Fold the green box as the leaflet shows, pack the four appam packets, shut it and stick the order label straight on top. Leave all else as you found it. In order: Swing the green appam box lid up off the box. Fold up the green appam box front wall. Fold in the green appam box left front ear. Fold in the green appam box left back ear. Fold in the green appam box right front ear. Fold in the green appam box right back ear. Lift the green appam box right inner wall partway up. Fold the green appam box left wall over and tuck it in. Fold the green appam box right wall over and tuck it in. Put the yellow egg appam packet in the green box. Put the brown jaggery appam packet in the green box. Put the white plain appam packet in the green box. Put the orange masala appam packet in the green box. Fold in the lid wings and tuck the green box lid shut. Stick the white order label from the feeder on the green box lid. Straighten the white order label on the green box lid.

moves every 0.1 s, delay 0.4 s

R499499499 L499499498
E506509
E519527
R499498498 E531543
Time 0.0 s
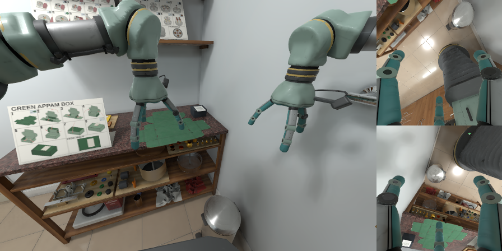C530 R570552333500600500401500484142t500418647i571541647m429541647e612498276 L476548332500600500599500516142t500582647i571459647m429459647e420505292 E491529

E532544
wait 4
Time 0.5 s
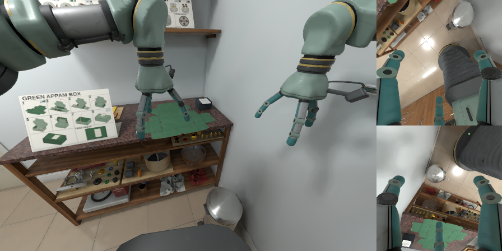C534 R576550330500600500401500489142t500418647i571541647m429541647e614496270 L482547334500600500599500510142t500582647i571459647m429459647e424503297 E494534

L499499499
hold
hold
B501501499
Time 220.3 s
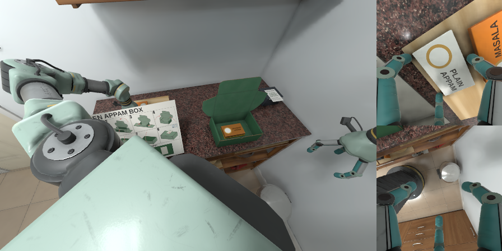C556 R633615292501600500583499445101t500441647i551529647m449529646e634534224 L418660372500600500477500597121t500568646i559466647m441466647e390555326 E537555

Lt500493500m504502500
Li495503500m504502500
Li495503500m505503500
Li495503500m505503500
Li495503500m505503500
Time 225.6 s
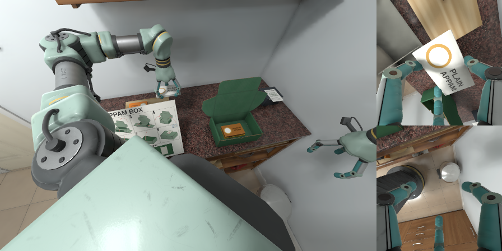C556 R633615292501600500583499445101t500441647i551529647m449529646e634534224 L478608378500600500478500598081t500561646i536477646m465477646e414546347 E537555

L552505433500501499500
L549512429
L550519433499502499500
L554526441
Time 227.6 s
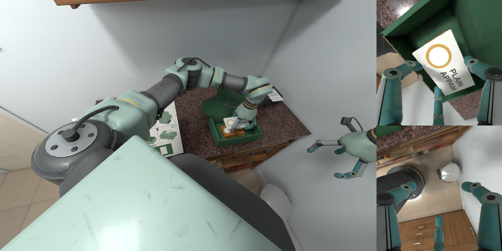C556 R632615292500600500583500445101t500441647i551529647m449529646e633534224 L568639347500600499482500598081t500561646i536477646m465477646e498566350 E537555

L499526500
L498536499
L498538499
L498532500
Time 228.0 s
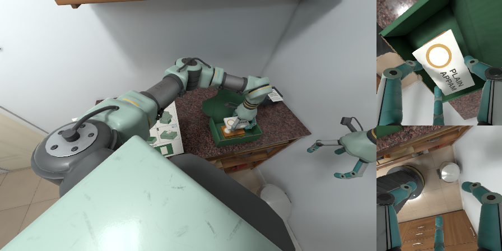C556 R633615292501600500583500445101t500441647i551529647m449529646e634534224 L568639348500600500482500598081t500561646i536477646m465477646e499566350 E537555

L498524500
L499514499
L499507499
hold
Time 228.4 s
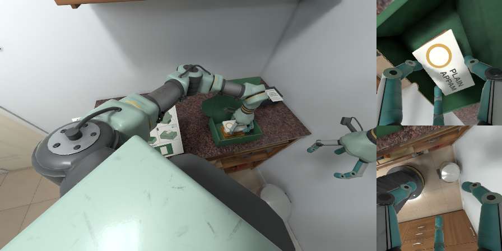C556 R632615292500600500583500445101t500441647i551529647m449529646e633534224 L568649348500600500482500598081t500561646i536477646m465477646e499572348 E537555

hold
hold
L498499500t500489500i498505499m503506499
Lt500499500i500500501m500500501
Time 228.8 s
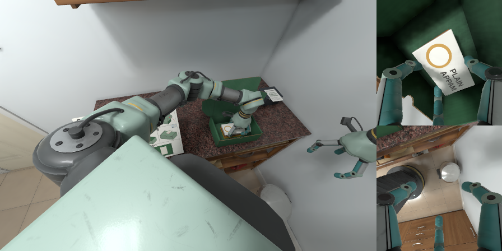C556 R632615292501600500583500445101t500441647i551529647m449529646e633534224 L568655348500600500482500598081t500561646i536477646m465477646e500576346 E537555

L498498500t500501500i501499500m499499500
L498493499t500502500i503499500m497499500
L498471499t500503500i504499500m496499500
L496446498t500506500i512495500m488496500
L488427493500499500500t500513500i521490500m477490500
L477421486t500509500m480492500
L466422480t500501501i511495500
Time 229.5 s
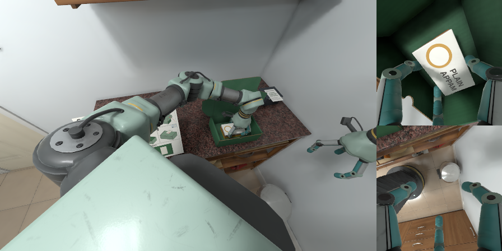C556 R633615292500600500583500445101t500441647i551529647m449529646e633534224 L568655348500600500482500598085t500564646i537475646m465475646e500576347 E537555

L460424477t500494501
L457425476t500494500
L455427477t500496500
L450432487
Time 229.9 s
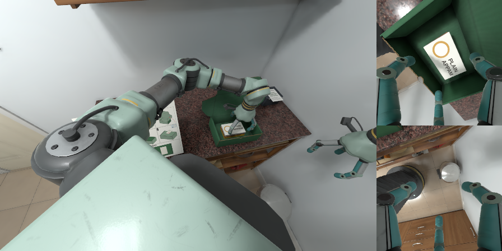C556 R632615292500600500583500445101t500441647i551529647m449529646e633534224 L566637346501600500481500598120t500575646i555467647m445467647e496565351 E537555

L444441501
L439457522
L437474541
L437487554
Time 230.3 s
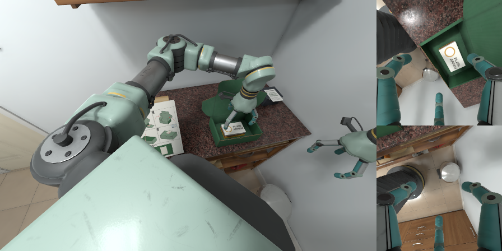C556 R633615292500600500583500445101t500441647i551529647m449529646e634534224 L554614339501600500481500598121t500569647i559465647m441466646e485550356 E537555

L438494561500499501500
L439496563
L439497563
L438499561
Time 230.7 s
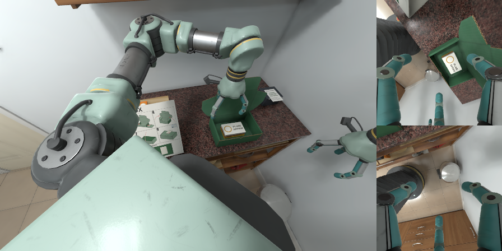C556 R633615292500600500583500445101t500441647i551529647m449529646e634534224 L537598343501600500481500598121t500568647i559465647m441466646e467541359 E537555

L436502558
L433510551
L429519542
L427529531
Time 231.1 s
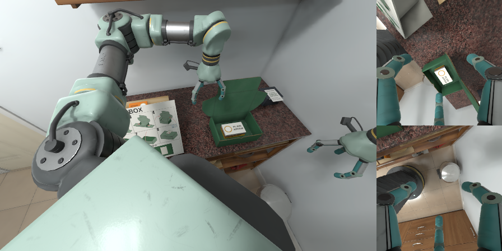C556 R633615292501600500583500445101t500441647i551529647m449529646e634534224 L518597362500600500480500598121t500568647i559465647m441466646e447539358 E537555

L425536522500499500500
L425541516
L425542514
L425543513
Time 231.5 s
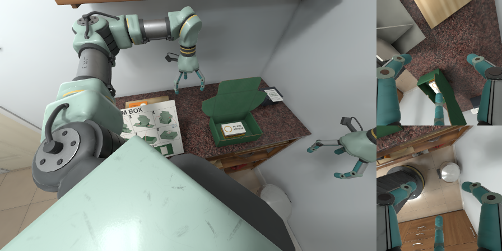C556 R633615292501600500583500445101t500441647i551529647m449529646e634534224 L498600380500600500480500598121t500568647i559465647m441466646e431541355 E537555

L426542513
L425542512
L425541512
L424540512501499500500
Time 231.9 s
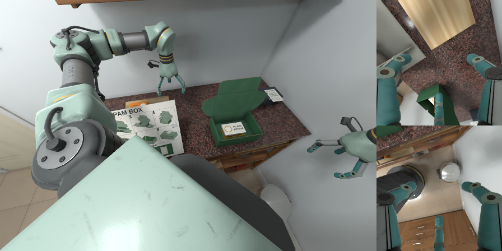C556 R633614292501600500583500445101t500441647i551529647m449529646e634534224 L475612387500600499480501598121t500568647i559465647m441466646e415547348 E537555

L424539512
L424539512
L425539511
L436543509
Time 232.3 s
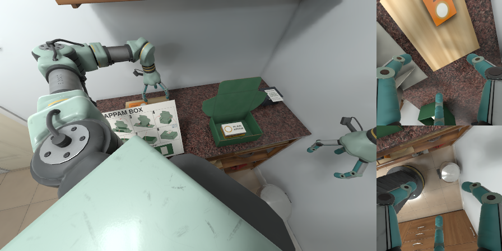C556 R633614292501600500583500445101t500441647i551529647m449529646e634534224 L452626391500600499480501598121t500568647i559465647m441466646e404552341 E537555

L450544507
L470534504501500501500e511507509
L485519502e509505507
L495506500
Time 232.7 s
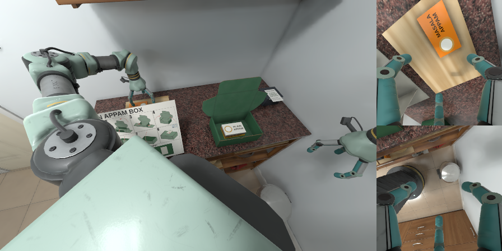C556 R633614292501600500583500445101t500441647i551529647m449529646e634534224 L428639395501600499479501598121t500568647i559465647m441466646e399554336 E537555

hold
hold
hold
hold
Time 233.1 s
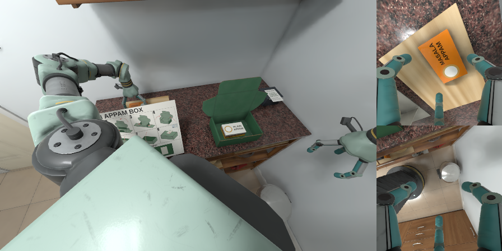C556 R633615292501600500583499445101t500441647i551529647m449529646e635534224 L416651397501600499479501598121t500568647i559465647m441466646e401557337 E537555

hold
L501498498
hold
L502497497
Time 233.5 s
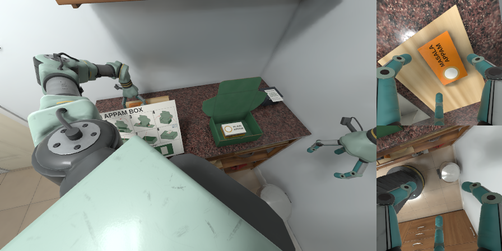C556 R633614292501600500583499445101t500441647i551529647m449529646e635534224 L415651397500600500479500598121t500568647i559465647m441466646e401557337 E537555

hold
hold
hold
L500506499
L500514499500501500500
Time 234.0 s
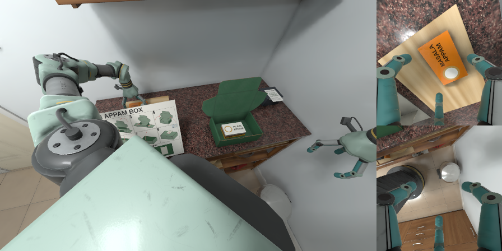C556 R633615292501600500583499445101t500441647i551529647m449529646e634534224 L416651397500600500479500598121t500568647i559465647m441466646e401557337 E537555

L500519499
L500519499
L500516499500501500500
L499513499
L500508498
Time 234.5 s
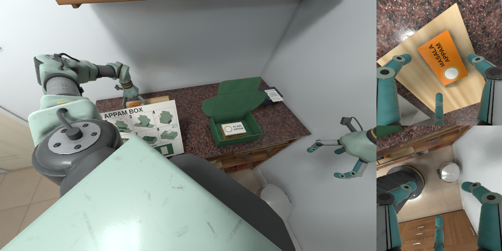C556 R633614292501600500583500445101t500441647i551529647m449529646e634534224 L416653397500600500479500598121t500568647i559465647m441466646e401558338 E537555

hold
hold
hold
hold
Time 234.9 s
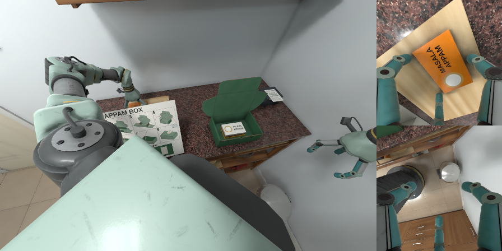C556 R633615292501600500583499445101t500441647i551529647m449529646e634534224 L415659397500600499480501598121t500568647i559465647m441466646e404560339 E537555

Lt500496500i496503500m505503500
hold
Lt500496500i496503500m505503500
Li495503500m505503500
Lt500498500i495503500m505503500
Lt500498500i495503500m505503500
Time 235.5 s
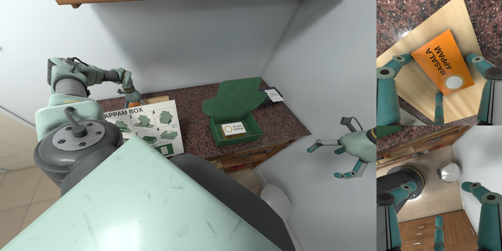C556 R633614292501600500583500445101t500441647i551529647m449529646e634534224 L415660397500600500480500598119t500568647i559466647m442466646e404561340 E537555

Lt500497500i495503500m505503500
Lt500496500i495503500m505503500
Lt500496500i495503500m505503500
Lt500501500i495503500m505503500
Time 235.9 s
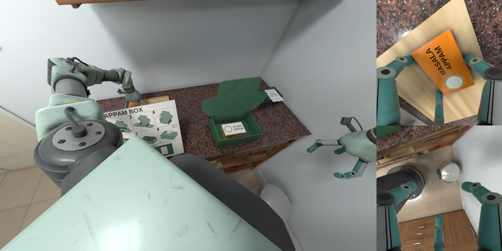C556 R633614292501600500583500445101t500441647i551529647m449529646e634534224 L415660397500600500480500598106t500563647i553470646m449470646e404561340 E537555

Li495503500m501501500
L500499499i495503500
Li495503500
hold
Li495503500
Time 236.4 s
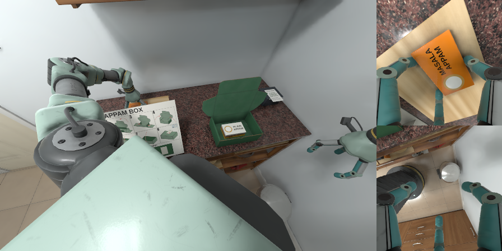C556 R633615292501600500583499445101t500441647i551529647m449529646e634534224 L415660397500600500480500598097t500562647i548472646m454473646e405561340 E537555

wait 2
Li496503500
Lt500496500i500501500m501501500
Lt500489500i493505500m508505500
Lt500483500i486509499m515509499
Lt500481500i480512497m519512498
Li482513497
Lt500482499i489513497m509511498
Li493511498m508510498
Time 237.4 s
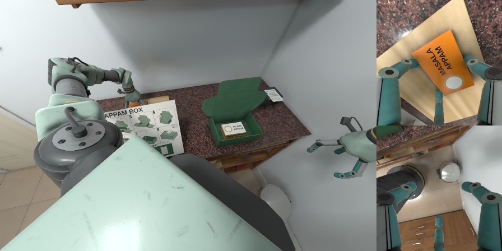C556 R633615292501600500583500445101t500441647i551529647m449529646e634534224 L415660397500600499480501598092t500561646i543474646m455473646e405561340 E537555

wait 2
L500493498
L502484498
L511465497
L524447496i494512498m507512498
L543440492
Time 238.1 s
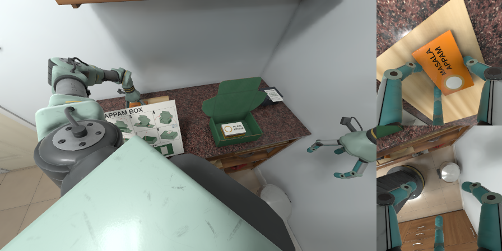C556 R633615292501600500583500445101t500441647i551529647m449529646e634534224 L415660397500600499480501598080t500560646i533475646m465475646e405561340 E537555

L558442490
L569448488
L574451488
L575452486500501500500
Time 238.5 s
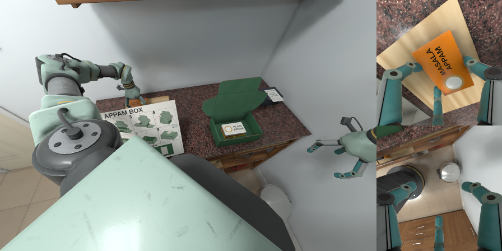C556 R633614292501600500583499445101t500441647i551529647m449529646e635534224 L420650397500600500480500598080t500560646i533475646m465475646e402557338 E537555

L575451485i494513498e523488520
L574450482e528486520
L573450479m506513498e533483522
L573450478
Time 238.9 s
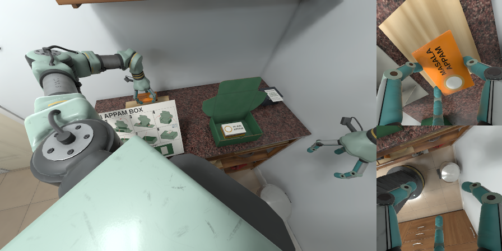C556 R633615292501600500583500445101t500441647i551529647m449529646e634534224 L440634394500600500480500598080t500560646i533475646m465475646e401553338 E537555

L573451477
L573450477i495513498
L573451476
L572454471
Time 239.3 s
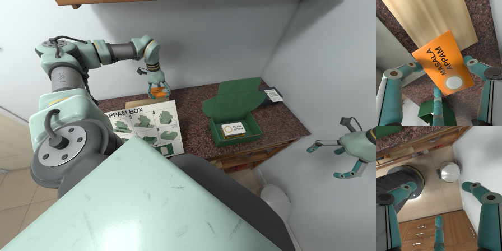C556 R633615292501600500583499445101t500441647i551529647m449529646e634534224 L463619389500600500481500598080t500560646i533476646m465475646e408550343 E537555

L571461464
L566473452
L560487441
L554499431500501500500
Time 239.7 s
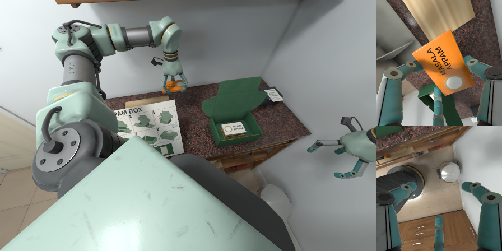C556 R633614292501600500583499445101t500441647i551529647m449529646e634534224 L486604382500600500481500598080t500560646i533476646m465476646e420543350 E537555

L550507427e549503511
L551514430
L554522438i496513498m505513498
L560533456
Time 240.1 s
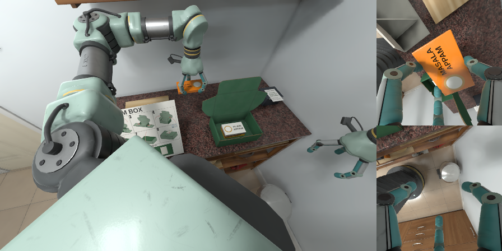C556 R633614292501600500583500445101t500441647i551529647m449529646e634534224 L507596368500600500481500598080t500560646i533476646m465476646e435539356 E537555

L565543474
L567550491
L567555501
L566556506
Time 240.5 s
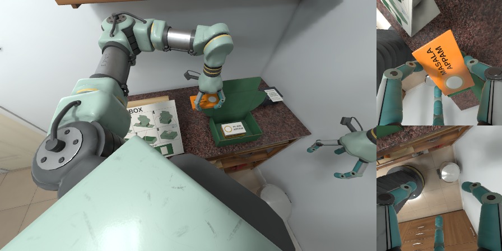C556 R633614292501600500583500445101t500441647i551529647m449529646e634534224 L523602347499600501482499598080t500560646i534476646m465476646e451540359 E537555

L566557508
L565557509
L562554509
L545539507i497513498m504513498
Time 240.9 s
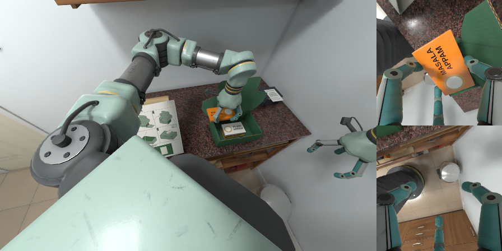C556 R633615292501600500583500445101t500441647i551529647m449529646e634534224 L544617344499600500482500598080t500561646i534476646m464476646e473550359 E537555

L525522505
hold
hold
L498499501
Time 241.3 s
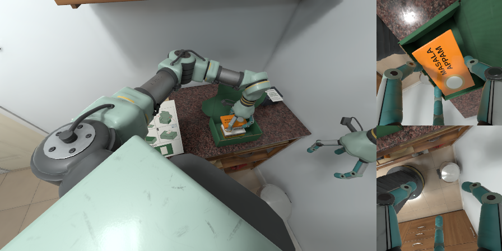C556 R633615292501600500583500445101t500441647i551529647m449529646e634534224 L564635346499600499482501598080t500561646i534476646m464476646e493561353 E537555

hold
L499500500
L499511500
L499522500
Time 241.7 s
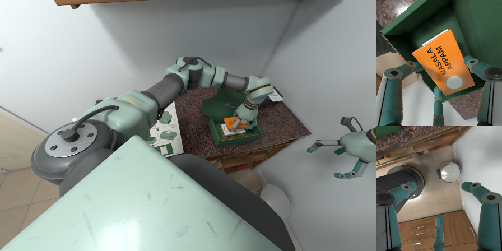C556 R632615292501600500583500445101t500441647i551529647m449529646e633534224 L569639347500600500482500598080t500561646i534477646m464476646e499565350 E537555

L498529500
L498528500i498513498m503513498
L498524500
L498518499
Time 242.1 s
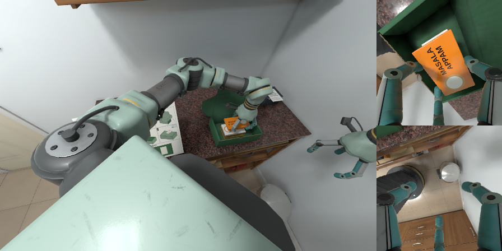C556 R633615292500600500583500445101t500441647i551529647m449529646e633534224 L569640347500600500482500598080t500561646i534477646m464476646e499566349 E537555

L498511499
hold
hold
hold
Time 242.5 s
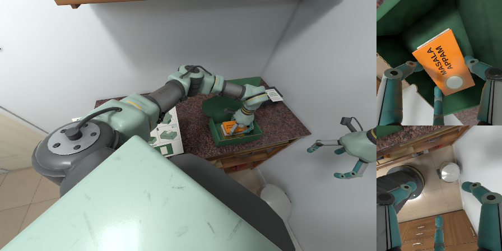C556 R632615292501600500583500445101t500441647i551529647m449529646e634534224 L569649347500600500482500598080t500561646i534477646m464476646e500571348 E537555

hold
hold
hold
L497499500
hold
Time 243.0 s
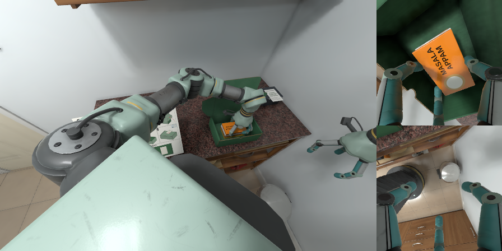C556 R633615292500600500583500445101t500441647i551529647m449529646e633534224 L569652347500600500482500598080t500561646i534477646m465476646e500573347 E537555

hold
L497499500
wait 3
R502493499500512506500 L498498500t500489500i498505499m503505499
R505488498500525512500 Lt500499500i500501500m500501500
R509484498501536517500 L499497500t500501500i501499500m499499500
R509482498501540519500 L499494499t500502500i503499500m497499500
R510482497501541519500 L499478499t500503500i504499500m496499500
